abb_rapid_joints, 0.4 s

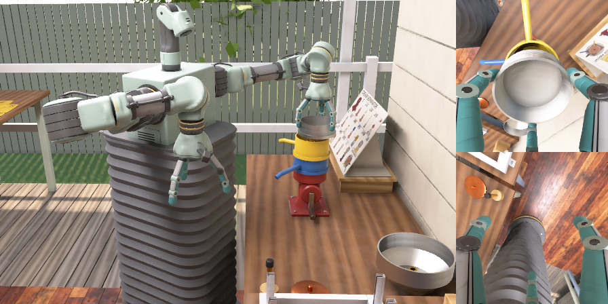R joints 126 70 -110 130 -109 114 -5, 341 -327 349, 0 0 -100, -90 -44 0, 142, tips 0 -81 147, 70 41 147, -70 41 147. L joints 92 63 -71 117 -132 138 103, 407 327 348, 0 0 -100, -17 99 0, 116, tips 0 68 147, 56 -32 147, -57 -32 147. Torso joints 374. Base. Camera 986 -1193 861, -50 79 -36, 85 53 -1
T_ROB_R: MoveAbsJ [126.4,69.7,-109.7,130.1,-109.0,114.2,-5.1], vmax, fine, tool0;
T_ROB_R: g_MoveTo 142.1;
T_ROB_R: Set_thumb [0.0,-80.6,146.7];
T_ROB_R: Set_index [69.9,40.9,146.8];
T_ROB_R: Set_middle [-69.8,40.6,147.1];
T_ROB_L: MoveAbsJ [92.3,62.9,-71.4,117.3,-132.0,137.9,103.4], vmax, fine, tool0;
T_ROB_L: g_MoveTo 116.4;
T_ROB_L: Set_thumb [0.0,68.2,147.1];
T_ROB_L: Set_index [56.5,-32.3,146.9];
T_ROB_L: Set_middle [-56.7,-32.3,147.0];
Set_torso [374.2];
Set_base [0.0,0.0,0.0];

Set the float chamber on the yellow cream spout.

T_ROB_R: MoveAbsJ [126.4,69.8,-109.7,130.2,-109.0,114.2,-5.1], vmax, fine, tool0;
T_ROB_R: g_MoveTo 141.5;
T_ROB_R: Set_index [69.8,41.0,146.9];
T_ROB_R: Set_middle [-69.7,40.5,147.2];
T_ROB_L: MoveAbsJ [91.6,64.2,-70.7,118.9,-131.3,137.6,103.9], vmax, fine, tool0;
T_ROB_L: g_MoveTo 101.3;
T_ROB_L: Set_thumb [0.0,56.5,148.4];
T_ROB_L: Set_index [41.0,-23.7,147.6];
T_ROB_L: Set_middle [-41.5,-22.6,147.9];
